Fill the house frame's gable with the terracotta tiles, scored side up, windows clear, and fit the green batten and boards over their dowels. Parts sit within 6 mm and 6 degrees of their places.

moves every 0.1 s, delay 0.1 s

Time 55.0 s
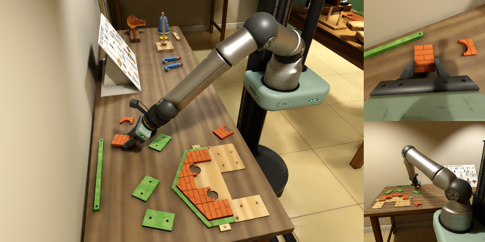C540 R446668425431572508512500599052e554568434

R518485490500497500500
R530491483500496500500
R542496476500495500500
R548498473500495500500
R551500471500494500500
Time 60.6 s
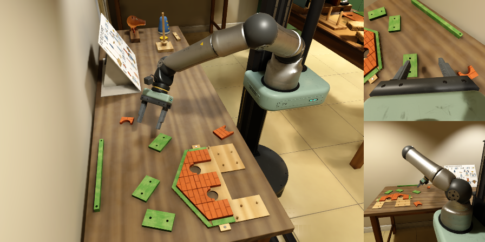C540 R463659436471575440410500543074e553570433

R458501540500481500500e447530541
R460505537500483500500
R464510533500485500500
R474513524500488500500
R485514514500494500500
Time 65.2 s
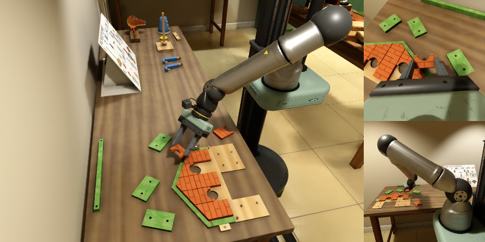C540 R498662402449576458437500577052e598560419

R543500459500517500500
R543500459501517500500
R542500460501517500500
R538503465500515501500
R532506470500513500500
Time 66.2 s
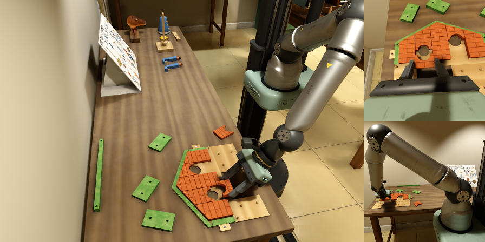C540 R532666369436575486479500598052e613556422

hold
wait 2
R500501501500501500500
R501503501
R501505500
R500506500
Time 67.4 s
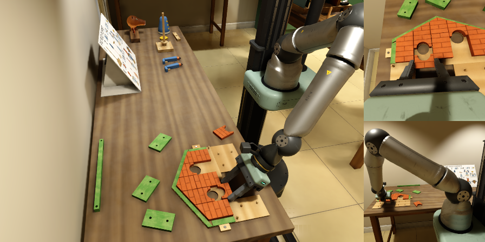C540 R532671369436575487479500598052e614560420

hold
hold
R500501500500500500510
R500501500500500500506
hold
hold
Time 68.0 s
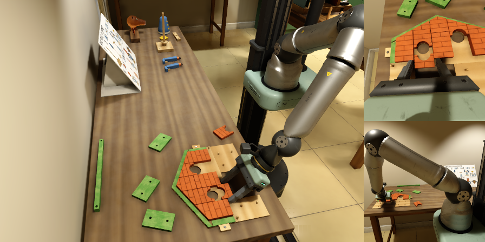C540 R532671369436575486479500598058e614560419

hold
R504499500
R507499501
R510500503
R510500503
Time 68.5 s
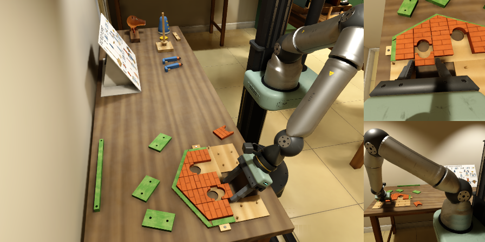C540 R534671369436575486479500598058e615560420

R509500502
R506500501
hold
R501500500
R500500500500500500462
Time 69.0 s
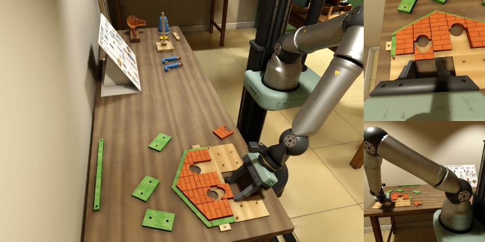C540 R538671370436575486479500598058e619559420

hold
hold
hold
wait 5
R497500500
R494500499
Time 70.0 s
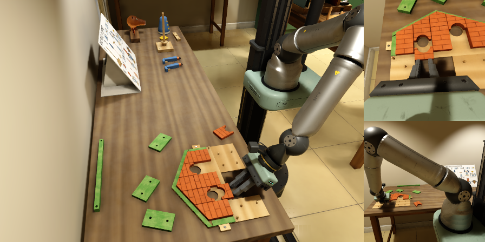C540 R538671370436575486479500598020e618559420

R492500498
R491500498
R491500498
R492501498
R494501499
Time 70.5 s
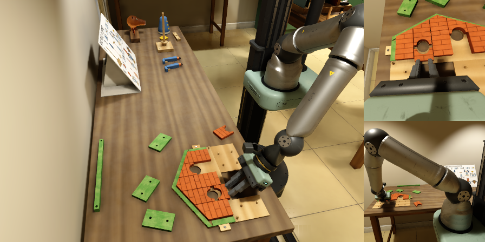C540 R534671369436575486479500598020e615560420

R497501499
hold
R499501500
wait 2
R499501500
R498501500
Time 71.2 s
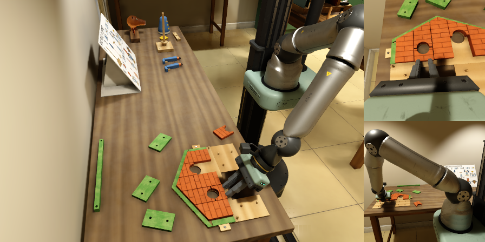C540 R532671369436575486479500598020e614560419

hold
R499501500
hold
hold
R500491500
R500481501
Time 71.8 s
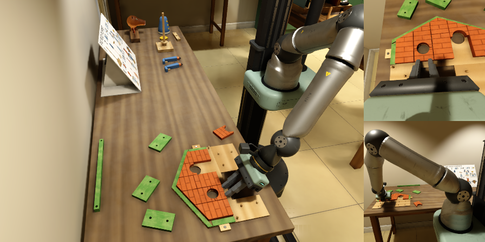C540 R531671369436575486479500598020e614560419

R500476504500502499500
R500478509501505497540
R500484522501511493540
R502491535501517490537e478477520
R503496546501521487500e475478522
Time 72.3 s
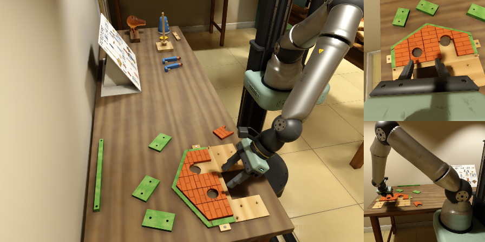C540 R532660376440580495492501600062e607549427

R504499552500524484500e471478524
R503500554498526483500
R503500554496527484500
R503500555495526485500
R504501555494526485500
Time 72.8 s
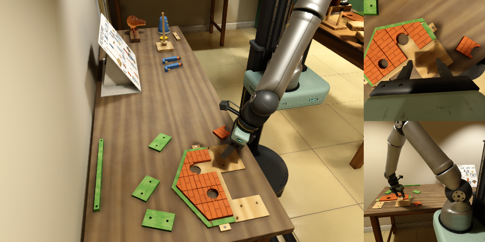C540 R534659405468594512538501593062e593537441

R504502555492526485500
R503504554491526486500
R503510549491523489500
R502515541492520491500
R501516527494513494500
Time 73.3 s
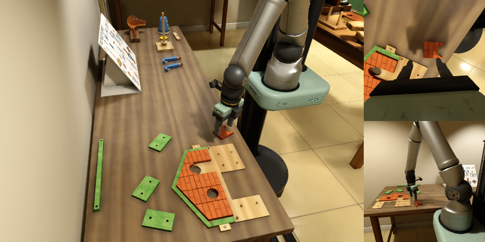C540 R537662433496600504575501566062e580529460

R500516514497506497500
R501512505499503499500
R500506501
hold
hold
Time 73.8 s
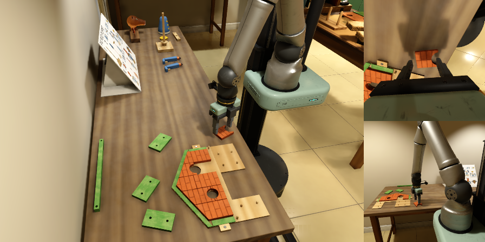C540 R537668439500600500582500558062e573530463

hold
R500508500
R500515500
R500513500
R500508500
hold
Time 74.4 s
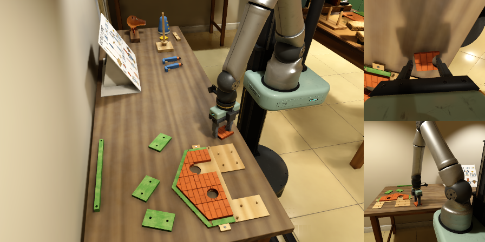C540 R537673439500600500582500558062e569533460

R500501500
R500500500500500500460
R500500500500500500460
R500500500500500500460
R500500500500500500490
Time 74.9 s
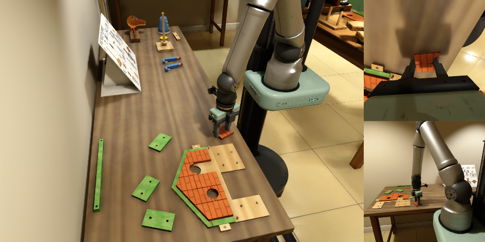C540 R537674439500600500582500558047e569533460

R500500500500500500490
R500500500500500500490
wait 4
R500491500
R500482500
R500478499500501500500
R499480498500505500500
R498485494500513500500
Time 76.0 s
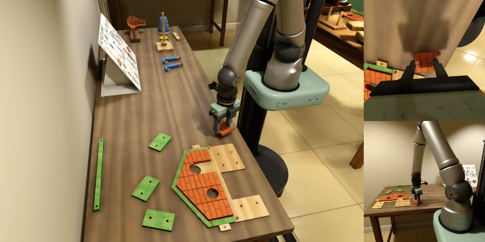C540 R537667438500600500582500557047e573530464

R496492490500522500500
R495497487500529500500
R495499485500533500500
R494500484500535500500
R494500484500536500500
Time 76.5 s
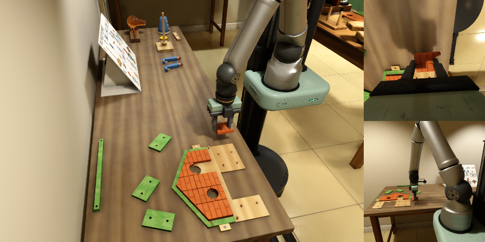C540 R534663432500600500600500509047e578530458

R494500484500536500500e509508480
R494500484500536500500
R494500484500536500500
R494500485500535500500
R494500484500535500500
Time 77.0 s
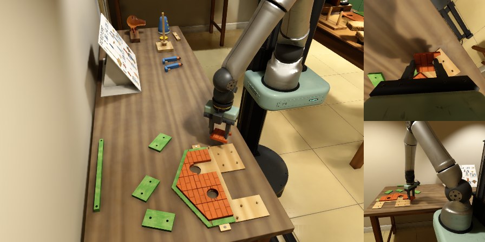C540 R531663423500600500582500443047e582535448

R494500484500536500500
R494500484500536500500
R495500484499536500500
R495500484499536501500
R494499484500536501500
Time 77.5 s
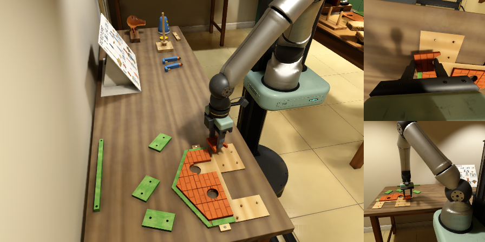C540 R527663414500600500526500403047e587541438

R494500484500536500500
R494500485500536500500
R494500484500535500500
R494500484500535500500e509518482
R494500484500536500500
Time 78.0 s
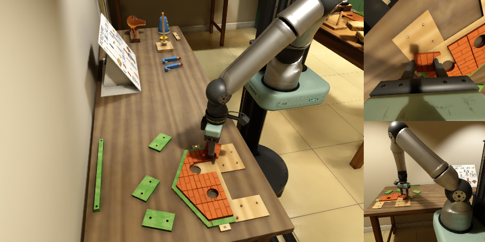C540 R524663405500600500458500409047e591550429

R495500484499536500500
R494500485499536500500
R494501485500535500500
R495504485500532500500
R495506488500527501500
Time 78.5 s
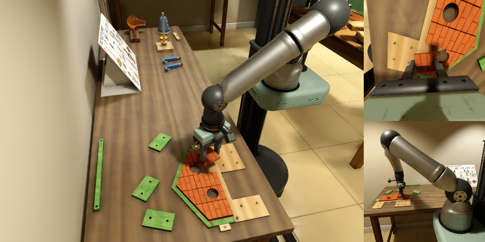C540 R521663397500600500410500456047e594559421

R497508492500518501500
R499510496500509500500
R499508499
R499504500
R500501500500500500500
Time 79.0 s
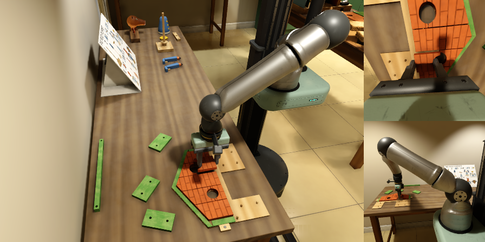C540 R519668394500600500402500478047e594563418

hold
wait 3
R500501500
R500502500
R500505500
R500506500
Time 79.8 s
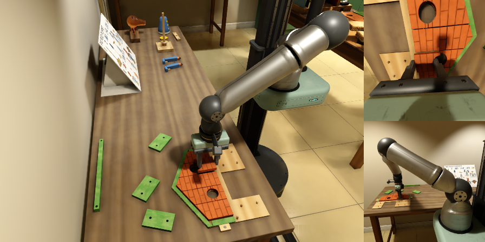C540 R519668394500600500402500478047e593564418

R500507500
R500506500
R500505500
R499504500
hold
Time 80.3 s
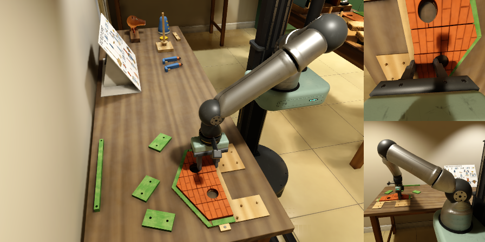C540 R519672394500600500402500478047e593566417

hold
hold
R500500500500501500510
R500500500500501500506
hold
hold
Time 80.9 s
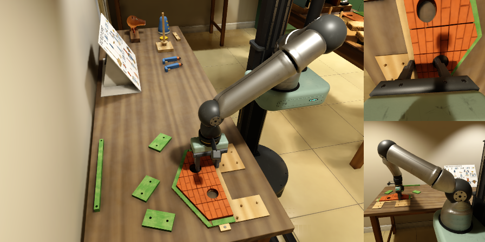C540 R519672394500600500402500479054e592566417

R500495500
R500485500
R498477499499500500500e505490505
R494474497498502500500
R484478492494506499521
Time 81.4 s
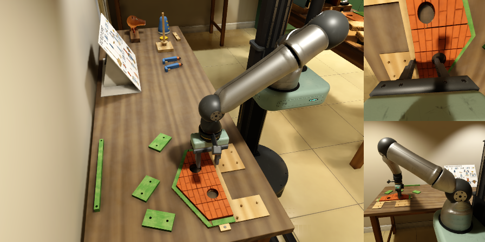C540 R518665393500600499402500480053e594562419

R468485486487512498500
R454492480481517498500
R446497475477521499500
R441500473476522501500e458511508
R440502473475522503500e463514507
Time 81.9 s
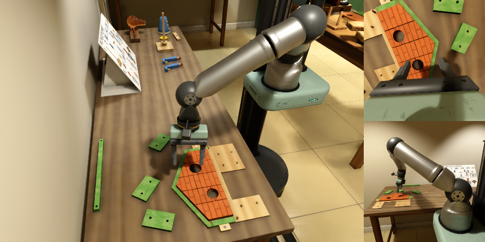C540 R500659385498596473400500505074e578562423

R444506474476522505500
R449511478479520506500
R462514483485515506500
R478515490491509504500
R491513495496504502500
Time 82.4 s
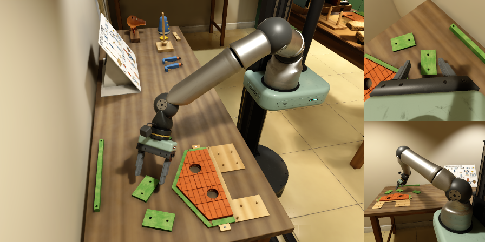C540 R470664372474577442409500542074e560572426

R496509499
R500505499499500501500
hold
hold
hold
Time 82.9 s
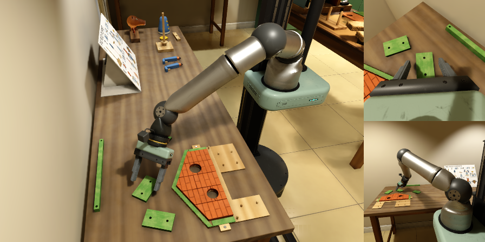C540 R469667372471575441410500544074e559574426

R500507500
R501513500
R500513500e500509496
R500508500
hold
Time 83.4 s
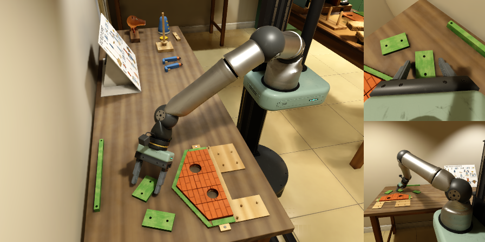C540 R469671372471575441410500544074e558577425

R500501500
R500500500500500500460
R500500500500500500460
R500500500500500500460
R500500500500500500490
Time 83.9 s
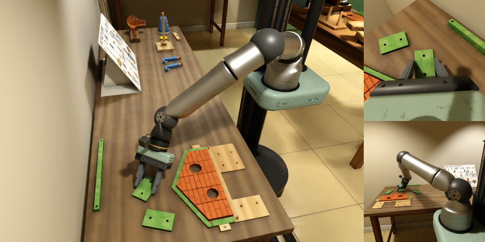C540 R469672372471575441410500544051e558577425

R500500500500500500490
R500500500500500500490
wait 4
R500491500
R501482500
R503478500500501500500
R508480499500503500500
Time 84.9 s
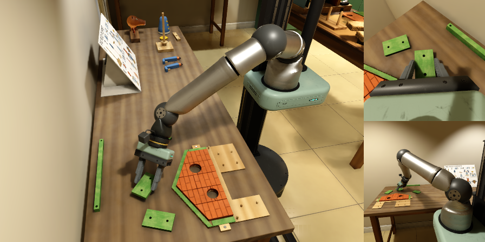C540 R469667372471575441410500544051e559575426

R522485496500507500500
R537492494500512500500
R551497492501517500500e551477491
R559499491501520500500e559480491
R562500490501521500500e558482494
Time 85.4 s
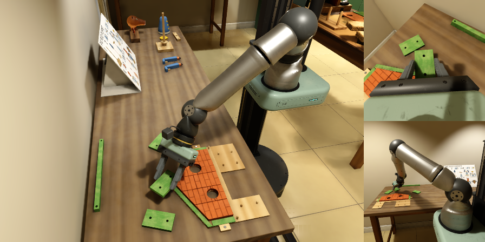C540 R488662368459575448422500562051e576563424

R561501491500521500500e552484499
R562501491500520500500e541484505
R562501491501521500500e529483509
R562500490501521500500e521487509
R561502490500520500500e520494505
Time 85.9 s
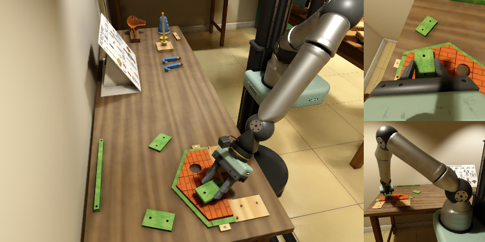C540 R522662363442575469452500588051e601554424

R555505492500518500500e520502499
R546508493500516500500
R531511495500511500500
R516512497500505500500
R505508499
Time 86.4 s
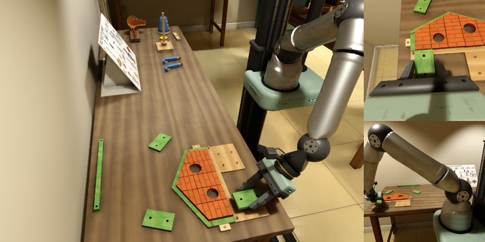C540 R546666359436575486478500598051e612555423

R502505499
R500502499
hold
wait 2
R500501500
R500502500
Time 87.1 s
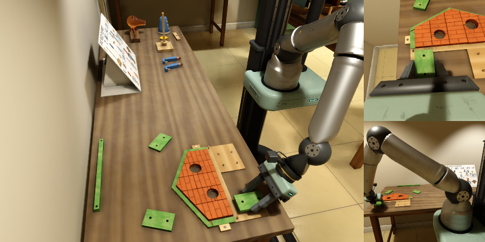C540 R547667358436575486479500598051e613557421

R500504500
R500505500
R500505500
R500505500
R500505500
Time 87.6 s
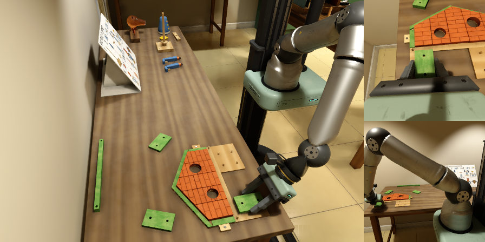C540 R547670358436575486479500598051e613559420

R500503500
R500501500
hold
hold
R500500500500500500510
R500500500500500500506
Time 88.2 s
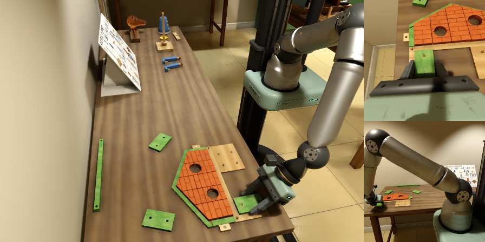C540 R547671358436575486478500598051e613560420

hold
hold
R500495500
R500485500
R498479502
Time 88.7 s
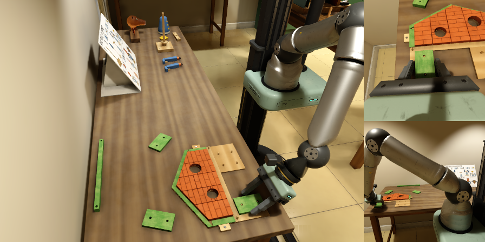C540 R547668358436575486478500598057e613557421

R495477504500499500500
R486481511500495499517
R473487522501491499500
R462493531501488499500
R456497536500485499500
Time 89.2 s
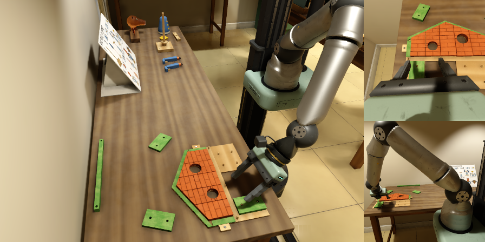C540 R536659367439576478466500594074e608548429

R453501541500485499500
R455501541501485498500e521523482
R456498538501484499500e498521483
R451498540500484499500e475517486
R452500540500484499500
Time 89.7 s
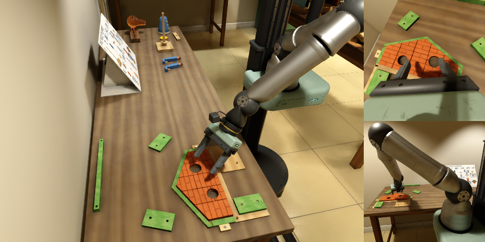C540 R513659388449578464442500582074e612554423

R452500540501484499500
R452500540501484499500
R452502541501483499500e438512504
R454505539501484499500e438517507
R459510534500486499500e443519510
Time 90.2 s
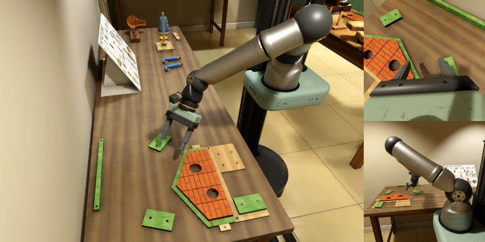C540 R484660413465580451418500557074e577563423

R469514527500490500500e454519509
R482515516500494500500e471516505
R492513506500497500500
R497509502
R499503500
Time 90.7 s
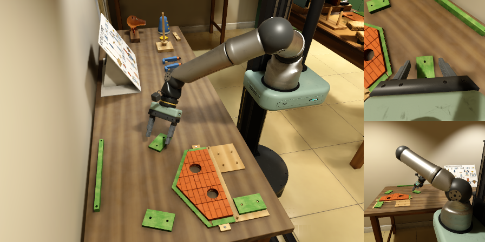C540 R474667421471580447412500547074e562571426

hold
hold
R500508500
R500514500
R500513500
R501508499
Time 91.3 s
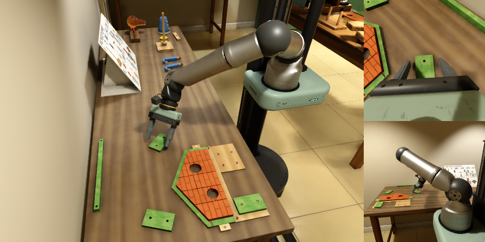C540 R474670421471580447412500548074e561573426

R500504500
hold
R500500500
R501500500500500500460
R500500500500500500460
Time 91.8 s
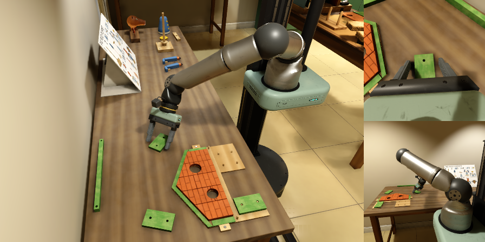C540 R474673421471580447412500548072e560574425

R500500500500500500460
R500500500500500500490
R500500500500500500490
R500500500500500500490
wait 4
R500491500
R500482500e507490501
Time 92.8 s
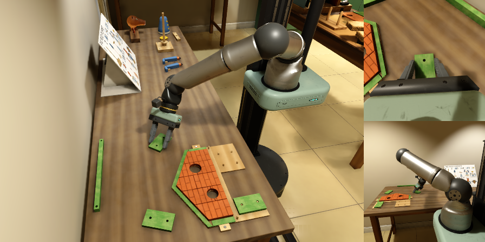C540 R474673421471580447412500548051e560574425

R503478500500501500500e511487501
R508480498500503500500e515484501
R519485496500509500500e528482496
R533492494500514500500e542481492
R545496491500519500500e556480491
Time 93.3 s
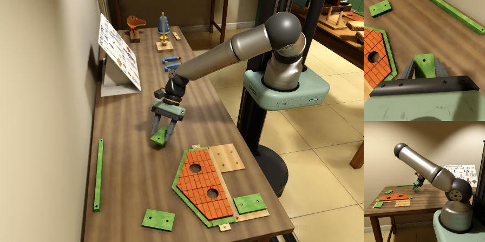C540 R481662420466580450417500556051e574564424

R552499491500522500500e565480493
R555500491501524500500e568482497
R555501491501524500500e568484503
R555501490500524500500e563485510
R554502490500523500500e556484515
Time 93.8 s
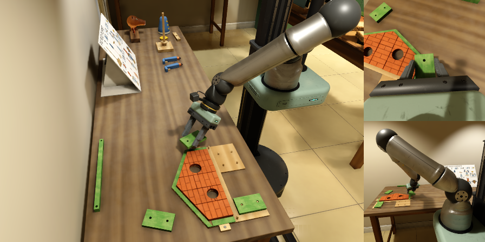C540 R507662415450580466444500583051e603556422

R549504491501521500500e543487515
R542508493501518500500
R528511495500512499500
R514512497500506499500
R504509498
